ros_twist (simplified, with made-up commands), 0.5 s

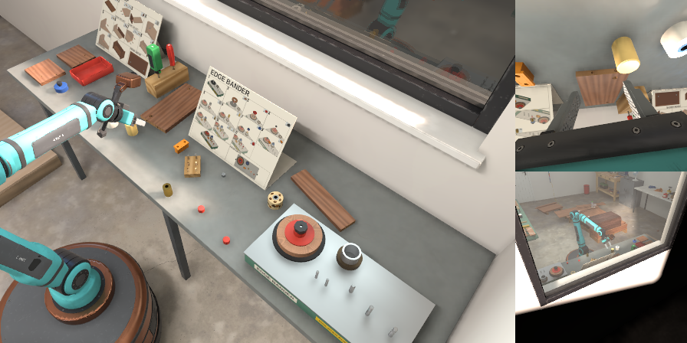R 576 116 115, 60 14 -79, -24 97 -1, 67. Base. Camera -23 -933 1175, 51 38 -77, 62 -79 2

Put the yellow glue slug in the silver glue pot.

twist: {linear: {x: 0.001, y: 0.065, z: -0.013}, angular: {x: 0.00, y: 0.01, z: 0.09}}
gripper: {position: 0.067}
cmd_vel: {linear: {x: 0.000, y: 0.000}, angular: {z: 0.000}}
